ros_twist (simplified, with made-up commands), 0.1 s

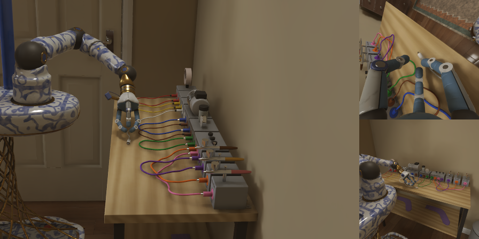R 433 -68 48, 2 -77 -64, -1 64 -77, 23, tips 0 -32 147, 12 7 146, -12 7 147. Base. Camera 421 -1585 660, 13 93 -35, 99 -11 6

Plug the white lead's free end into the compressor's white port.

twist: {linear: {x: 0.005, y: -0.031, z: -0.081}, angular: {x: -0.02, y: 0.00, z: -0.37}}
gripper: {position: 0.023}
thumb: {thumb_x: 0.000, thumb_y: 0.000, thumb_z: 0.000}
index: {index_x: 0.000, index_y: 0.000, index_z: 0.000}
middle: {middle_x: 0.000, middle_y: 0.000, middle_z: 0.000}
cmd_vel: {linear: {x: 0.000, y: 0.000}, angular: {z: 0.00}}
